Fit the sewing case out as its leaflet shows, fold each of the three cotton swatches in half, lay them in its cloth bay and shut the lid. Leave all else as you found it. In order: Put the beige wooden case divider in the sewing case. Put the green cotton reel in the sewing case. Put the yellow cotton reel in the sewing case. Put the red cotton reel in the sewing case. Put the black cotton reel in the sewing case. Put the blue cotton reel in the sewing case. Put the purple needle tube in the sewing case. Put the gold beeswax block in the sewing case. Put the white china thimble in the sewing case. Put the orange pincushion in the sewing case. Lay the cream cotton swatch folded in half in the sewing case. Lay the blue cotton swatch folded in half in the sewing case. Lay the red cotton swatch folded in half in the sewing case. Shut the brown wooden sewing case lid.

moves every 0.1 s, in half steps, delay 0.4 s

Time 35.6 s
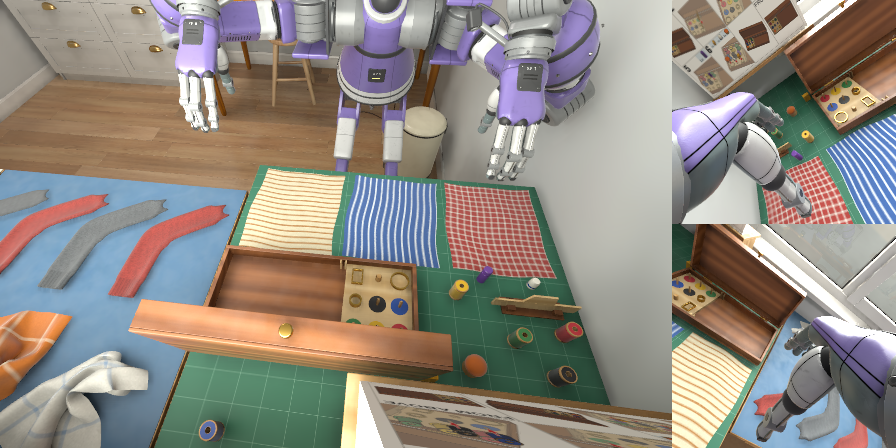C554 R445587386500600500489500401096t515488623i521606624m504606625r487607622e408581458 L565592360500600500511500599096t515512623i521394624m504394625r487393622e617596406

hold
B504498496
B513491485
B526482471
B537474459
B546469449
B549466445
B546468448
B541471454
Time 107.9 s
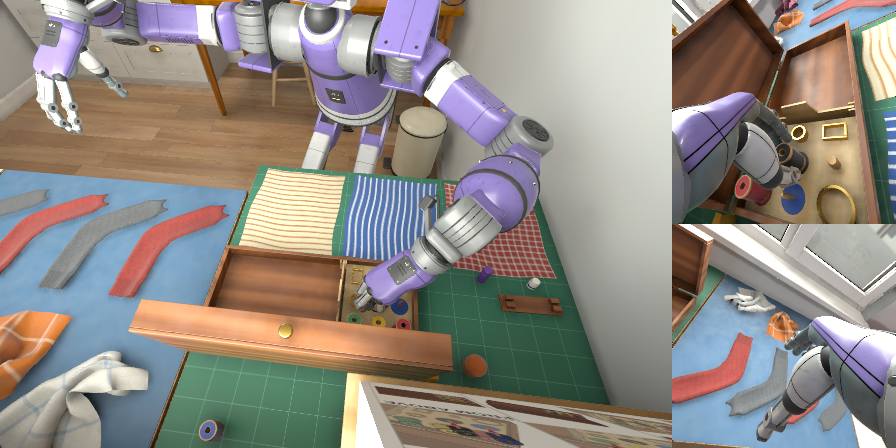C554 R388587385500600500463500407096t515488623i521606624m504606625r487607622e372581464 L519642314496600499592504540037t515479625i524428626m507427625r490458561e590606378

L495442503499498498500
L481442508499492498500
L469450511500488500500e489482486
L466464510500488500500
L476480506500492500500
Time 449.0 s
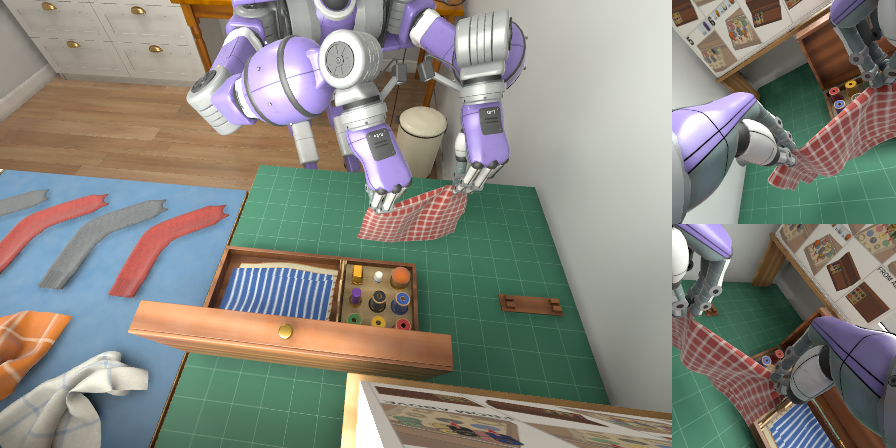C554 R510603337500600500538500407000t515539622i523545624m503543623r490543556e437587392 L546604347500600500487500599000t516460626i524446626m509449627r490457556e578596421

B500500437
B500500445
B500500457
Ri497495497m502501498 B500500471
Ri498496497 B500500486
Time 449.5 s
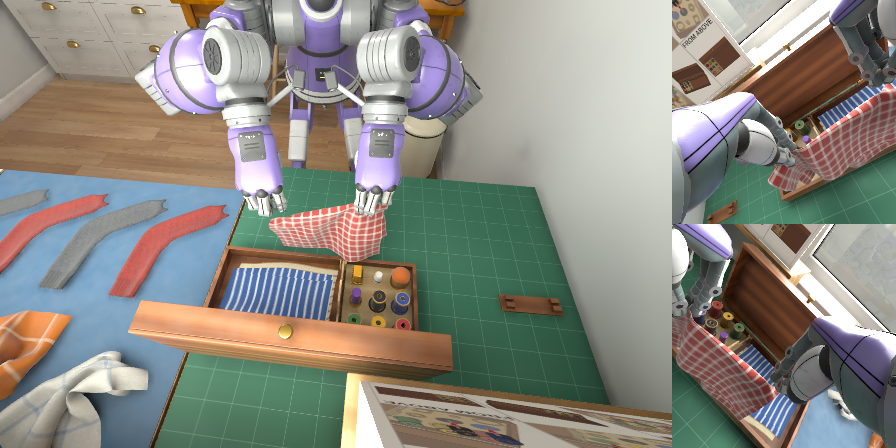C554 R466603338500600500512500401000t514540622i524545624m504541622r490543556e410587409 L503604338500600500514500599000t516460626i524446626m509449627r490457556e554596401

hold
Rt501507497i498495498m500498499r500500499
Rt500498500i499499500m499502501r500501498
Rt500493501i499501500m499504502r499500500
Ri500501500r500499502
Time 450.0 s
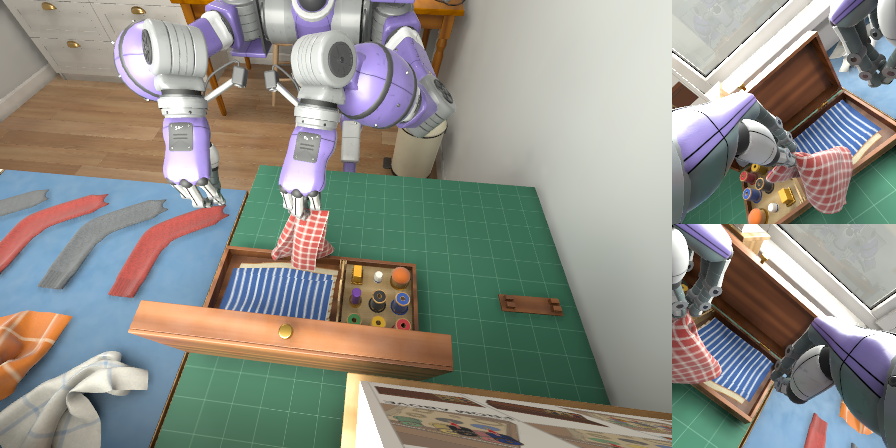C554 R447603342500600500501500400000t516541622i524548624m506545622r490543556e402587417 L484604338500600500525500597000t516460626i524446626m509449627r490457556e544596396

Rr500498504
Rt500499500i500499500r500498504
Rt499499502i500502501m501502502r500498509
Rt499501502i500501501
Rm501501501
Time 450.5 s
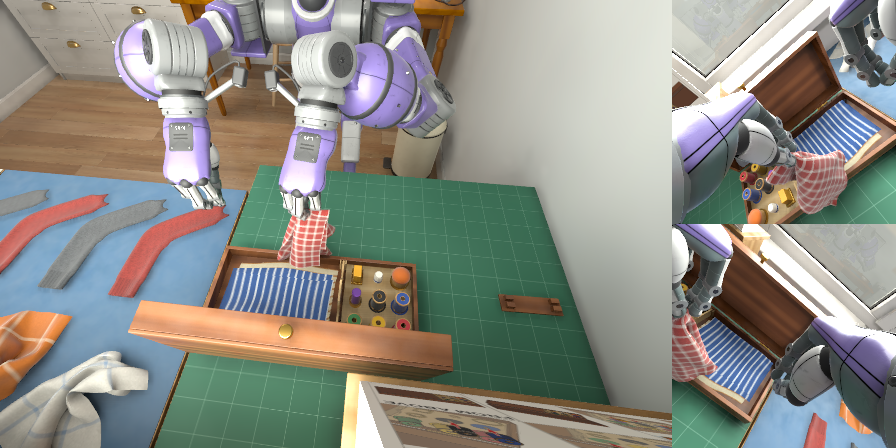C554 R447603342500600500501500400000t516536622i523549625m505548624r490543556e402587417 L485604338500600500525500597000t516460626i524446626m509449627r490457556e544596396

Rt500505501
Rt500506500
Rt500506500
Rt500506498i499498499m500498499
Rt501509497i499496498m499496498r500500498
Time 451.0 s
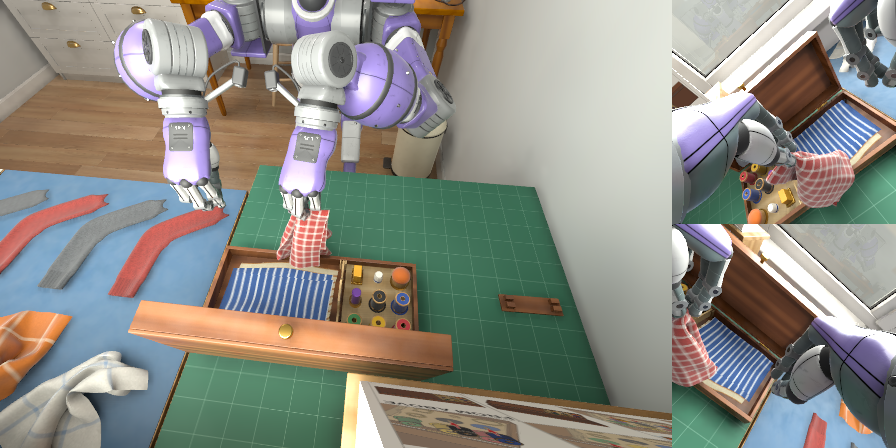C554 R447603342500600500501500400000t515536625i524551626m506550626r490540566e402587417 L485604338500600500525500597000t516460626i524446626m509449627r490457556e544596396

Rt501509496i499495498m499495497r500500497
Rt500504499i500498499m500498499
Rt500503499r500500497
Rr500500497
Rr500501498
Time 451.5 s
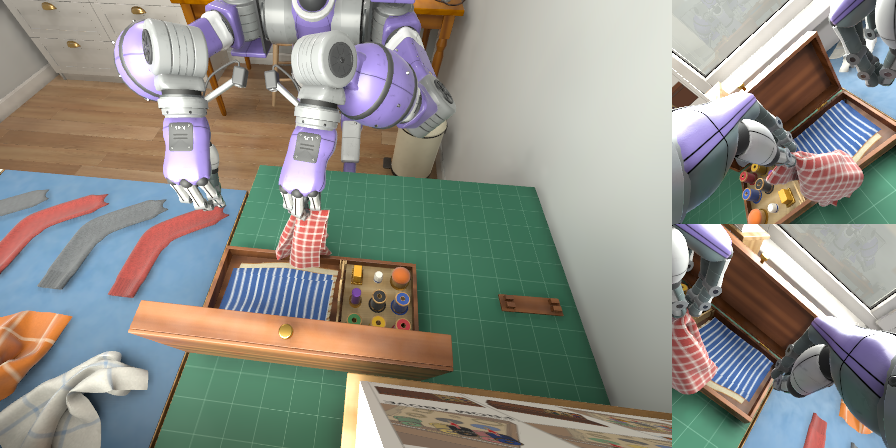C554 R447603342500600500501500400000t515541624i523550625m506550625r490540565e402587417 L485604338500600500525500597000t516460626i524446626m509449627r490457556e544596396

Rr500501499
hold
hold
hold
hold
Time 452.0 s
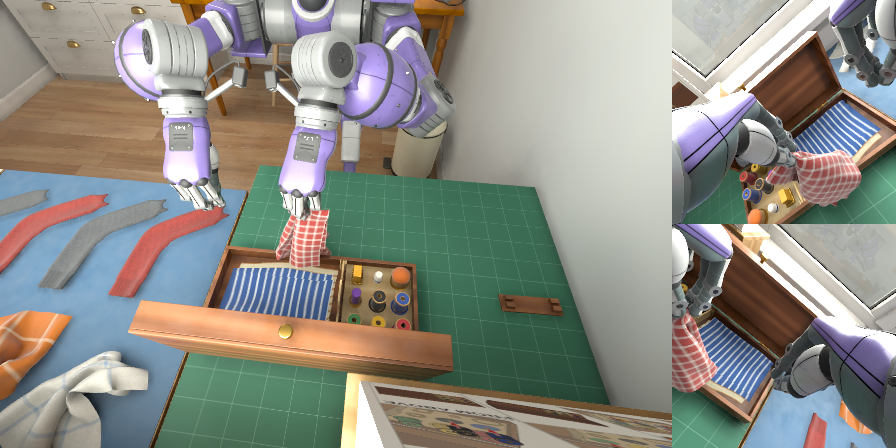C554 R447603342500600500501500400000t515541624i524550625m507550625r490541560e402587417 L485604338500600500525500597000t516460626i524446626m509449627r490457556e544596396

hold
hold
hold
hold
R499500510t500502499i499500500m500501499r500500501 L504496514498500501500
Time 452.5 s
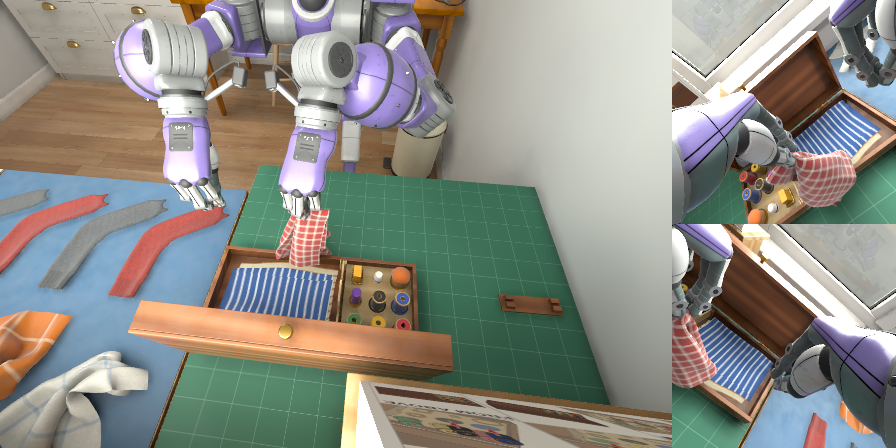C554 R447603342500600500501500400000t515541624i524550625m507550625r490541560e402587417 L485604338500600500525500597000t516460626i524446626m509449627r490457556e544596396

R498502523497500499500t500493500i501509501m500510500r500499503 L509490532496500500500
R499502536496500500500t500484501i501517501m500515501r500499505 L515486550494498502500
R502504544496498500500t500481500i501519500m499518500r500499505 L519484562492498503500
R502506547496498500500t500486500i499515499m500514500 L521488565492498503500e543510511
R502510547497498499500 L522492567491500501500e554496513
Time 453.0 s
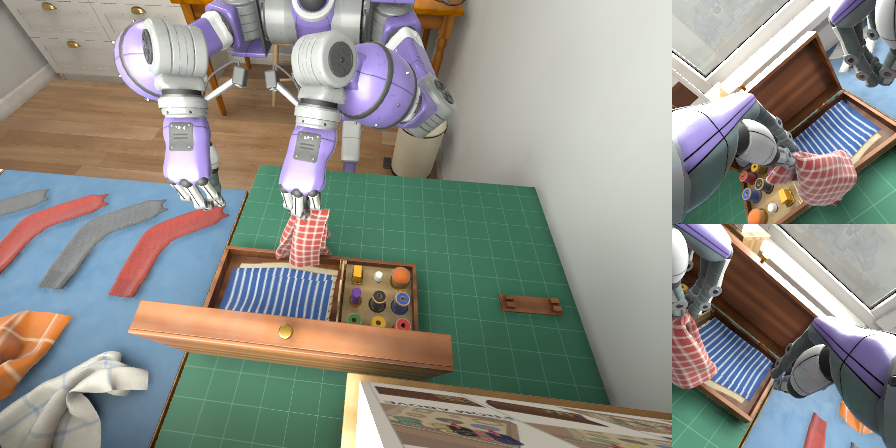C554 R447603343500600500501500400000t515541624i524551625m507551625r490541561e400587418 L485603339500600499525501597000t516460626i524446626m509449627r490457556e546597396

R503510546497498499500m500504500 L520496568491500501500e562480515
R505512544496498500500 L521500570492500503500e564472518
R507516543496498500500 L521502570492500503500e562470519
R507520541494496499500 L520506568492500503500e556470521
R509522537 L519508562492500503500e546480520
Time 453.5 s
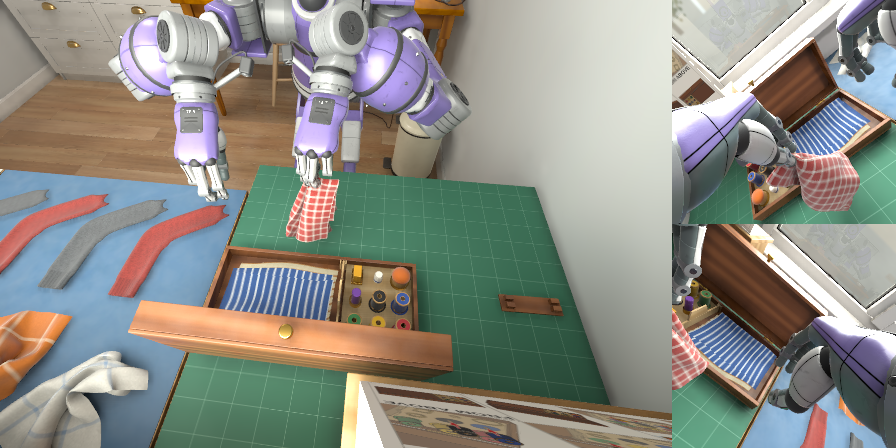C554 R448605354500600495502495400035t515522624i524572625m507572625r490540566e393591423 L490600355498599490524510597000t516460626i524446626m509449627r490457556e559597400

R508520531497496499500 L517508556494500502500e538484518
R508516523 L514510543496500500500e528490513
R506514517498498501500 L511508531e524488511
R507512510 L508510509
R509514503 L508514490
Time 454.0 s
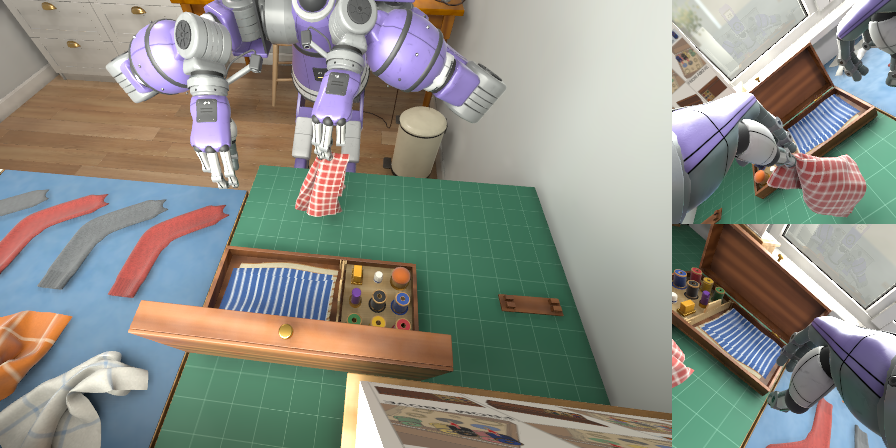C554 R450609365500600491505491401036t515521624i523572625m506572625r490540566e388595427 L495601372496598481523519595000t516460626i524446626m509449627r490457556e572591405

R516520499502500499500 L509524477504502500500
R521524499 L513528472504502500500
R522524500 L517530470504500500500
R524522501503500501500 L518530472
R524522501 L521530474504500500500
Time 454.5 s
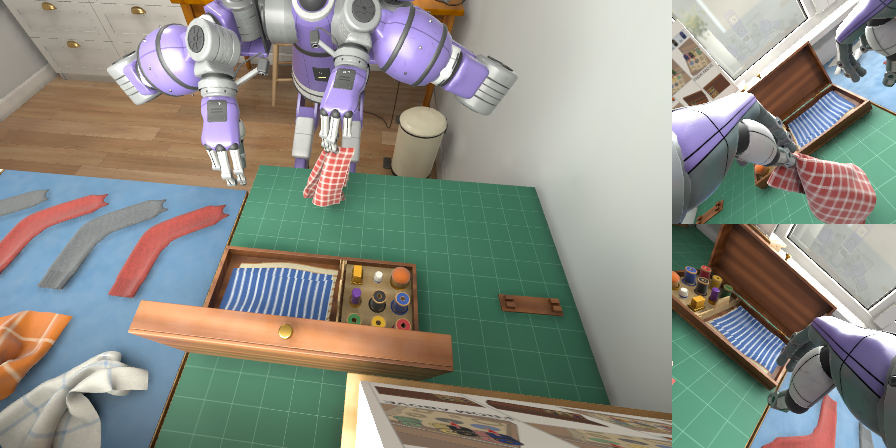C554 R452613368500599489506489401036t515521624i523572625m506572625r490540566e388598428 L498605376496598480523520595000t516460626i524446626m509449627r490457556e576592407

R526522500 L524530478
R528520499 L524532482504500500500
R528518499 L527532487503500498500
R529516498502500499500 L530532490503500498500
R529514498e522502486 L532528494504500500500
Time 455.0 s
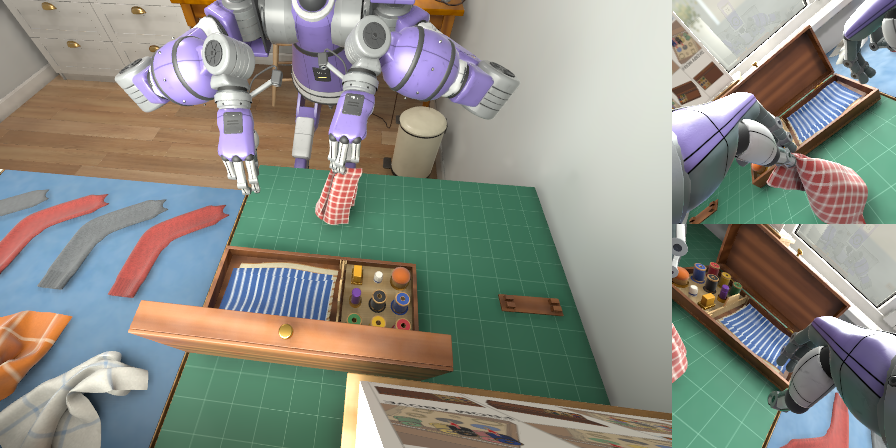C554 R458619368500600491506491401036t515521624i523572625m506572625r490540566e392601425 L503612369496599484523516596000t516460626i524446626m509449627r490457556e581596411

R531514499e520500487 L534528494
R531514499 L536526496503500501500
R529514498501500502500 L536526496503500498500
R529514498503500501500 L536526496503500498500
R529512498 L533528495504500500500
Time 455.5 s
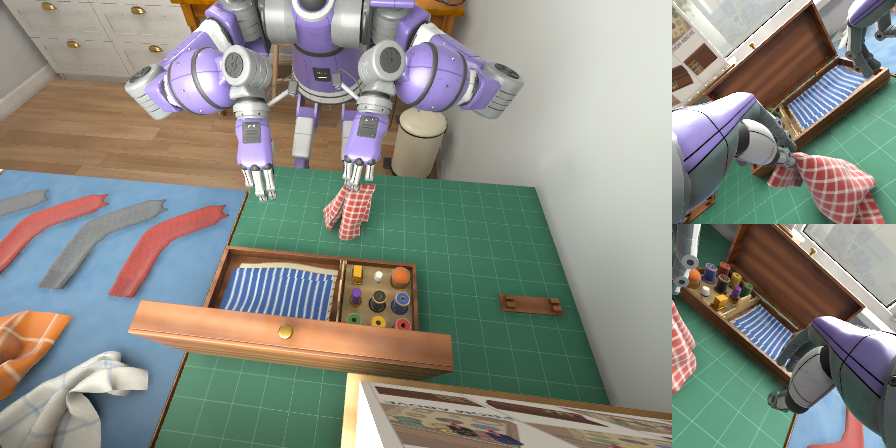C554 R465623367500600492506492400036t515521624i523572625m506572625r490540566e397602421 L510620366497599488524512596000t516460626i524446626m509449627r490457556e588599417

R529514498 L531530497504500500500
R528514496 L529532493
R530514495503500501500 L528534492503500498500
R530512495 L526536493504500500500
R531512497 L524538494
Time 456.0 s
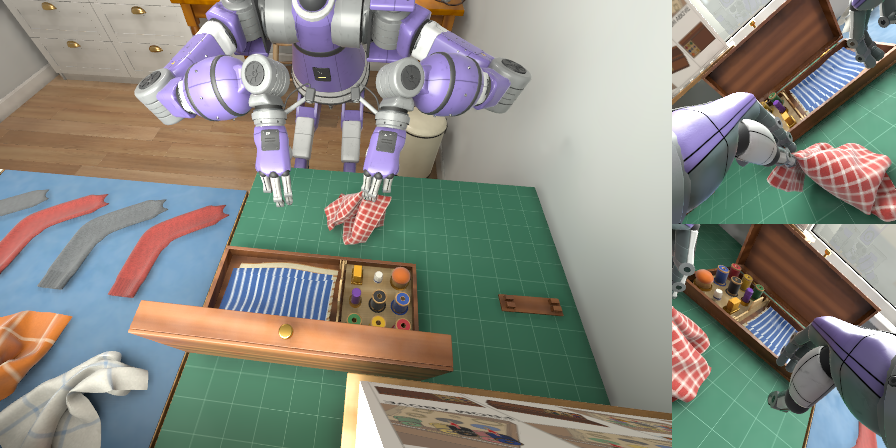C554 R473627367500600493506493400036t515521624i523572625m506572625r490540566e404604418 L519628365498600491524509597000t516460626i524446626m509449627r490457556e594600424

R529514498 L522538493502500499500
R529514498 L519538492503500498500
R527512497 L516536495
R524512496e519498492 L514534496
R518510498 L511526498
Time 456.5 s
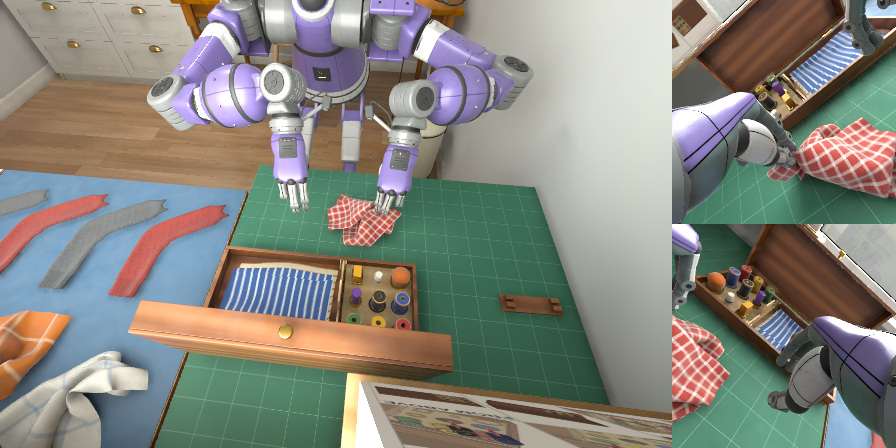C554 R481630366500600495506495400036t515521624i523572625m506572625r490540566e411606415 L526637363498600494524506597000t516460626i524446626m509449627r490457556e598602429

R513506499 L508518497502500499500
L503510498
hold
R500500500
hold
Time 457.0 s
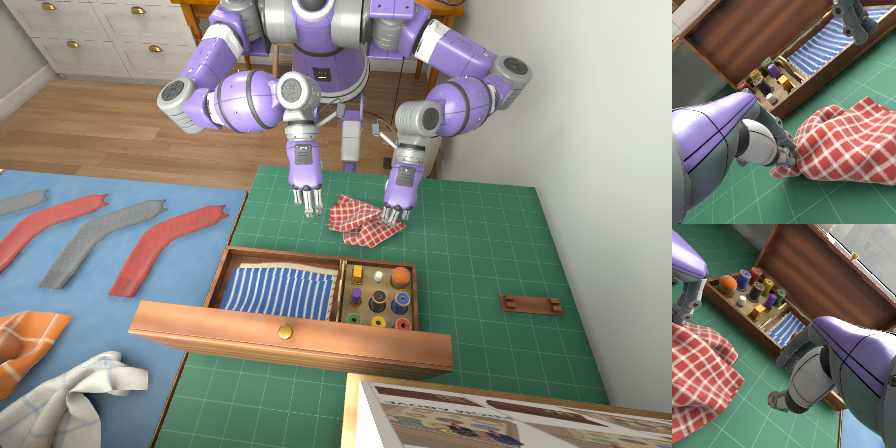C554 R487633365500600495506495400036t515521624i523572625m506572625r490540566e416606414 L530645362499600496524504597000t516460626i524446626m509449627r490457556e599603431

R502502499t500503500i500499500m500498500
R508506497502500499500i500501500m500499500 L502500499500506500500
R516514495503502501500t500509498i500497500m500497499r500500498 L504498500498514501500
R525522491504506500500t500501500m500498500r500500499 L506498498500520500500
R530530490504506500500t500505499i500498500m500497500 L506498498501524502500
R530536490506506501500t500497501m500500501r500500501 L506500498501522502500
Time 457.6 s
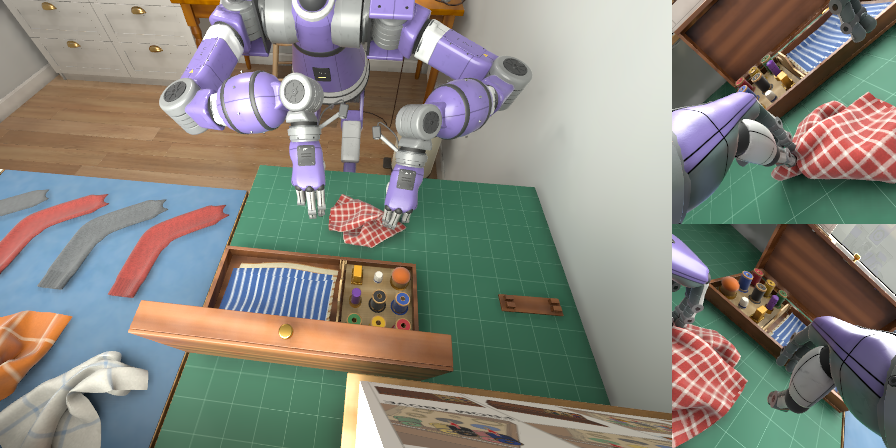C554 R488634365500600495506495400034t515523624i523572625m506571625r490540566e416606413 L530646362500600497525503597000t515460626i524446626m509449627r490457556e599603431

R525538491507504500500t500502500i500499500m500499500 L504500500500516500500
R522542493507504500500t500497500m500501500
R517542494506502498500t500498500
R511534495504502500500
R505524497
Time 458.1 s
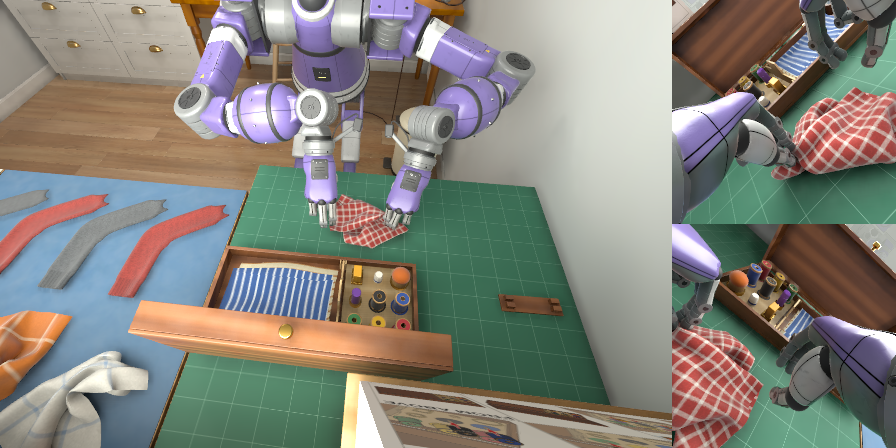C554 R495642363500600500501500400028t515526624i523570625m506569625r490540566e425609412 L532646362499600497542504591000t515460626i524446626m509449627r490457556e601602434

R502520499
R500520500502500499500
R500518500e498502501
R500512500500500500500
R500506500
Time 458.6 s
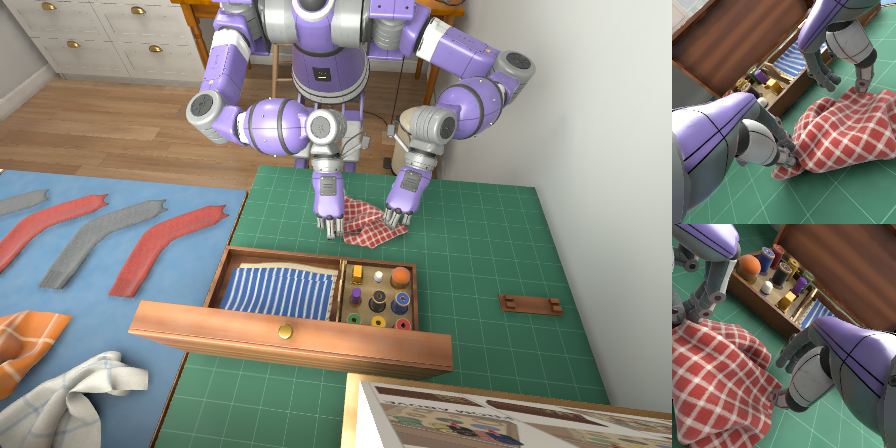C554 R498650362500600504499504400030t515525624i523569625m506570625r490540566e428613413 L532646362499600497543504590000t515460626i524446626m509449627r490457556e601602434

hold
hold
hold
hold
hold
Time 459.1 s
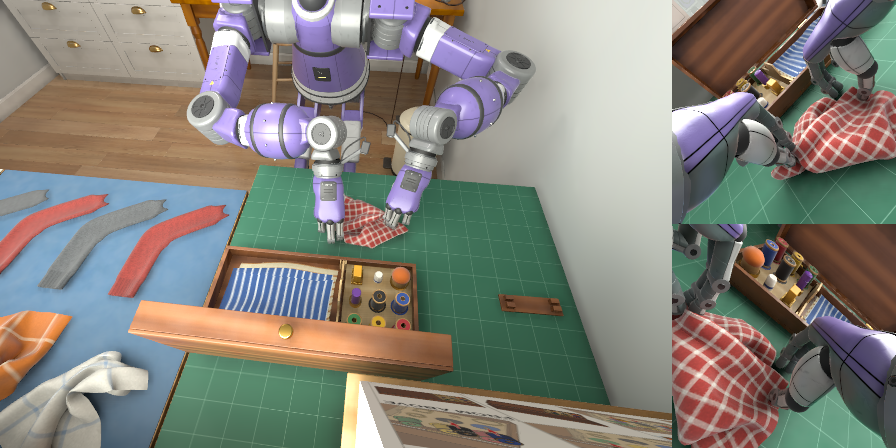C554 R498653362500600504499504400030t515525624i523569625m506570625r490540566e428614413 L532646362499600497543504590000t515460626i524446626m509449627r490457556e601602434

R500502500497500499500
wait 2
R499502506t500502500i500499500m500498500
R499502510t500504500i500497500m500496500
R499502510
R501502509t500503500i500497500m500496500
R500502507t500502500i500496500m500496500
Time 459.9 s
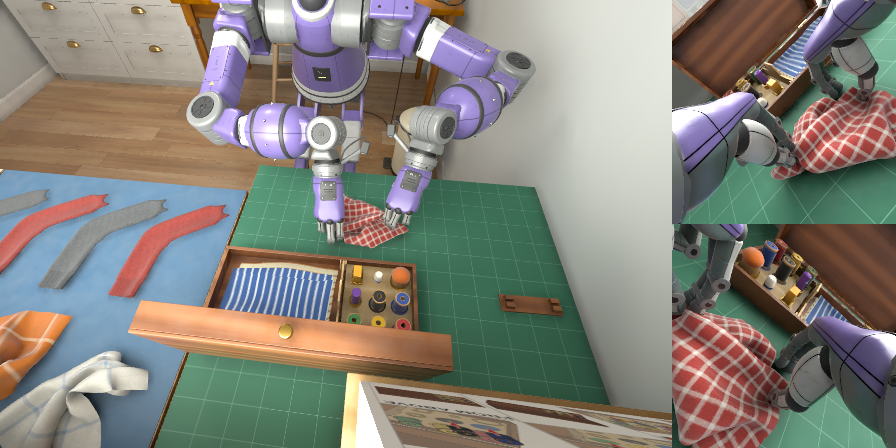C554 R498653362500600503499503400030t515525624i523569625m506570625r490540566e428614413 L532646362499600497543504590000t515460626i524446626m509449627r490457556e601602434

R500502507t500502500m500496500
R500502507t500502500i500496500m500496500
R502502506i500495500m500496500
R502502506t499502501i500495500m500496500
R502502506t499502501i500494500m500496500
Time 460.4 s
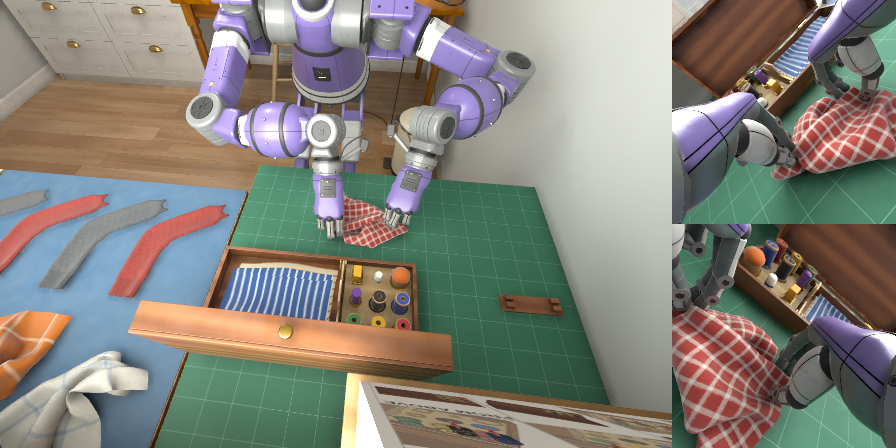C554 R498653364500600503499503400020t515530624i524566625m506564625r490540566e427615414 L532646362499600497543504590000t515460626i524446626m509449627r490457556e601602434

R500502504t500503500i500494499m500495500
Rt500505500i500494500m500495500
Rt500505500i500494500m500495500
Ri500495500m500494500
Rt500506500i500494500m500495500
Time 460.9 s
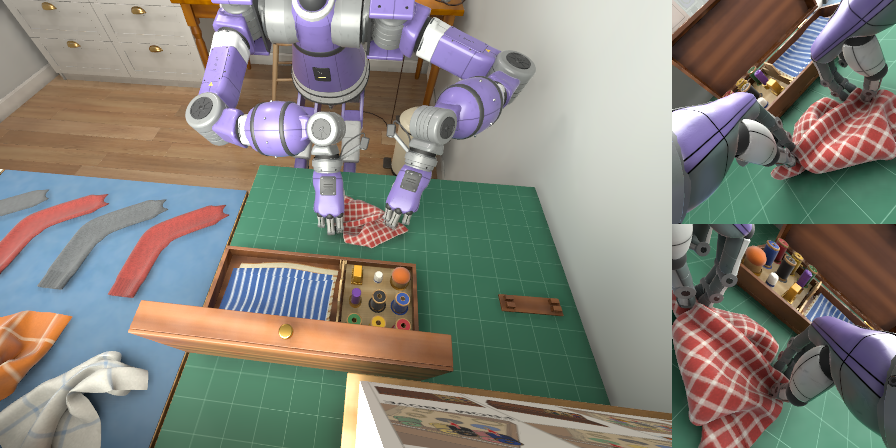C554 R498653365500600503499503400010t515534624i524560626m506558625r490540566e427615414 L532646362499600497543504590000t515460626i524446626m509449627r490457556e601602434

Rt500506499i500494499m500494499
Rt500507499i500494498m500495499
Rt500507498i499496499m500496498
Rt501513496i498494498m499494497r500500498
Rt501519493i496492497m499491495r500500497
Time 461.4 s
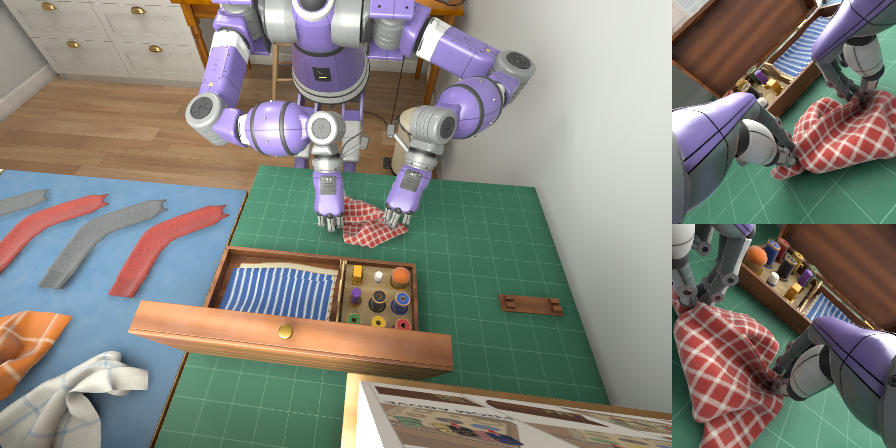C554 R498653366500600503500503400000t515537625i524553626m506552626r490540566e427615414 L532646362499600497543504590000t515460626i524446626m509449627r490457556e601602434

Ri497491496
Rr500500497
R500502500t502521492i497490496m498490494r500500497
R500494500t502522492i496490496m497489494 L500494500498498501500
R500482500498498501500r500501497 L501486502498494501500
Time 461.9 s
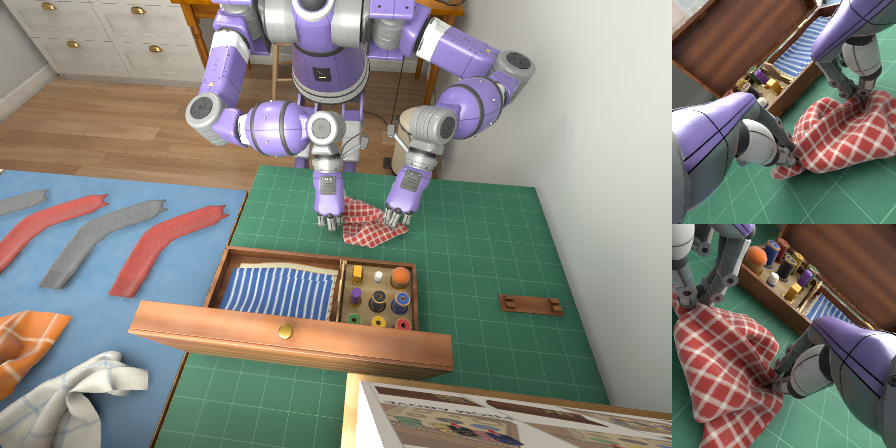C554 R498653366500600503499503400000t515538625i524551626m508551626r490540563e427615414 L532646362499600497543504590000t515460626i524446626m509449627r490457556e601602434

R498468501496498500500 L501476502497490502500
R497458499493498500500t504521492m501489494r500501497 L500466500497490502500
R496454498493498500500r500501497 L499460498496490500500
R494456499493498500500e493476493 L497460499496490500500
R494456499493500500500r500501498e491474494 L496460500496492500500
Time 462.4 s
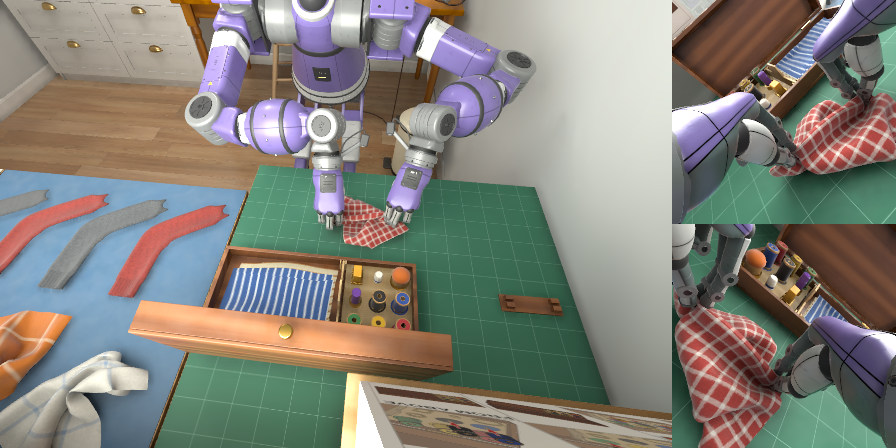C554 R498650366500600502500502400000t513540625i524550625m503551626r490541559e426613413 L532643362498600495539505592000t515460626i524446626m509449627r490457556e601601434

R494456502493500500500r500501499 L497460499497494502500
R493456500493498500500 L496458498497496502500
R493456500 L492460498498496501500
R490456499496498500500 L486460497498496501500
R487456499 L485462495500496500500
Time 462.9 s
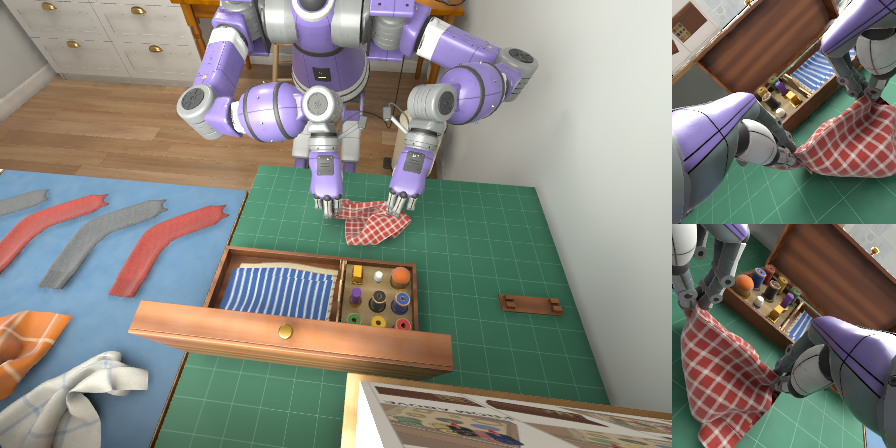C554 R496638365500600495501495400000t513540625i524550625m505551626r490543556e424608412 L531633362497600491532509594000t515460626i524446626m509449627r490457556e601599433

R483460496497500499500 L482466495
R480462494497498499500 L478468495500498500500
R475464495 L473468496e479490471
R471466495 L471472495500498500500e478490469
R468468495e475478502 L470474493500498500500
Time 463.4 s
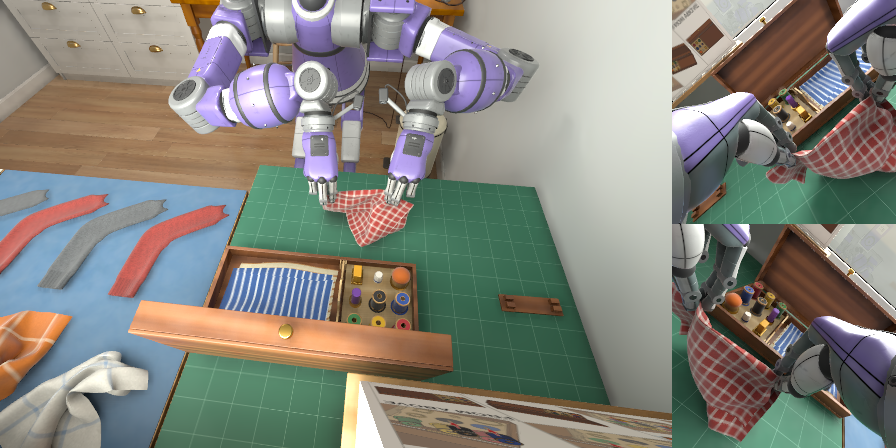C554 R494627365500600491503491400000t513540625i524550625m505551626r490543556e422603411 L528623361497599490529510595000t515460626i524446626m509449627r490457556e598598428

R468472495 L468478492500498500500
R466472491498498501500 L466478491
R464476492 L464482492
R461480492500500500500 L463484491
R460484490 L463486491
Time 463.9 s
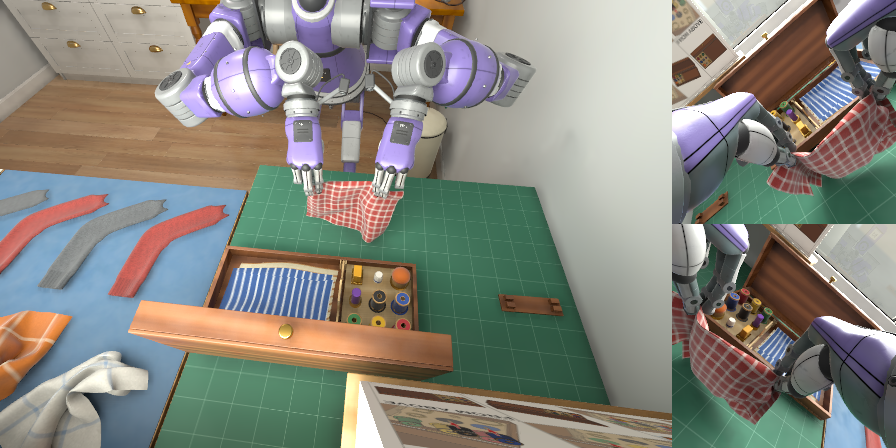C554 R486618363500600490503490401000t513540625i524550625m505551626r490543556e416598412 L520615359497599490527510596000t515460626i524446626m509449627r490457556e592596420

R461486487 L464488488502500499500
R460488486503500501500 L464490488
R460488486 L462490486502500499500
R458490487503500501500 L461492487503500498500
R458492487503500501500 L461492487
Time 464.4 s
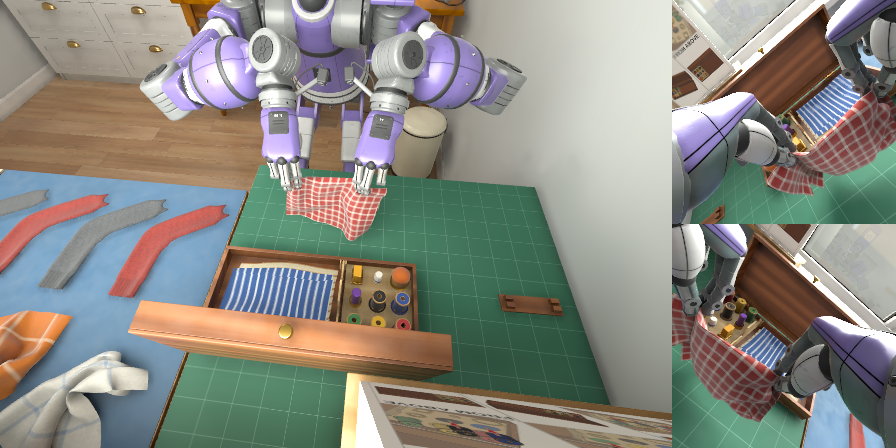C554 R476613361500599490504490401000t513540625i524550625m505551626r490543556e409597414 L511611357497600491527510596000t515460626i524446626m509449627r490457556e583595412

R457494485504500500500e473488513 L462494486503500501500
R462496486e479492511 L465496487503500501500
R467496486503500501500e480494510 L469498489
R475500490e490502507 L476498492502500499500
R481498493e492500505 L484500494
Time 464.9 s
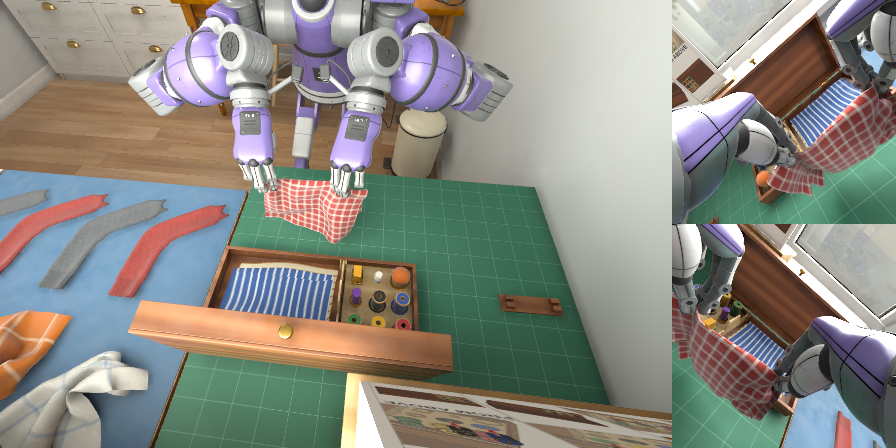C554 R465610357500600493504493400000t513540625i524550625m505551626r490543556e402595417 L501609353498600493527507596000t515460626i524446626m509449627r490457556e573594405

R491500497502500499500 L491500497
hold
hold
R500500500
hold
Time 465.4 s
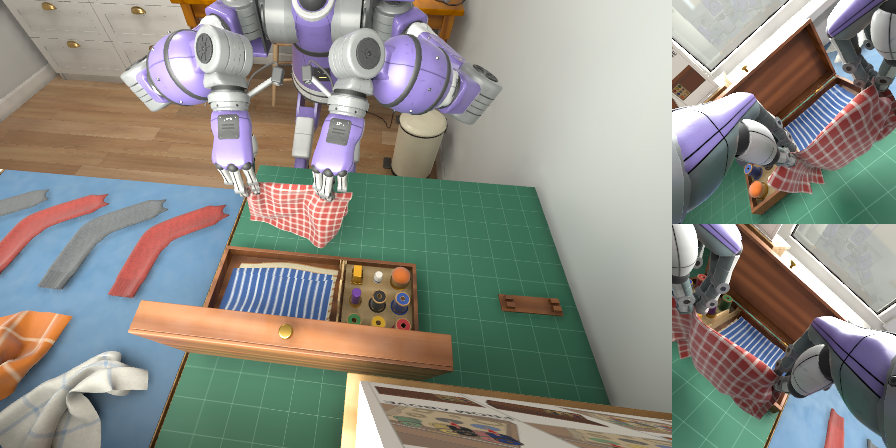C554 R459610355500600495504495400000t513540625i524550625m505551626r490543556e399594419 L495609351499600495527505596000t515460626i524446626m509449627r490457556e567592402

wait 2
R495500496499500498500 L497496495501498497500
R490500492500502496500 L493492493500498496500
R484500486500502493500 L485490488498500494500
R482502483500502493500 L483488485500500493500
R481502481500502493500 L484488482502498492500
R481504481500502493500 L485490481501498490500
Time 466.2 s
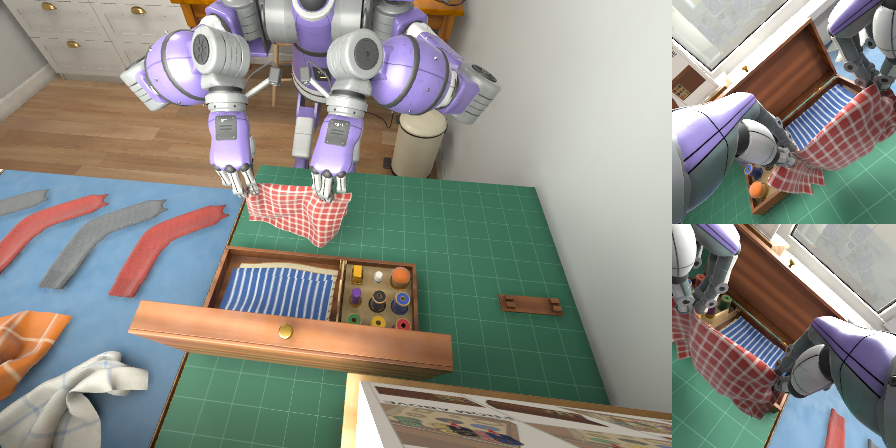C554 R458610354502600495504494400000t513540625i524550625m505551626r490543556e399595419 L494608350500600495526505596000t515460626i524446626m509449627r490457556e566592402

R484504479501500490500 L487492480499498491500
R485504476502500492500 L488496477499498491500
R488502477500500493500 L489498476500498493500
R489504476500500493500 L489500476500498493500
R489506476501500494500 L491502475502500492500
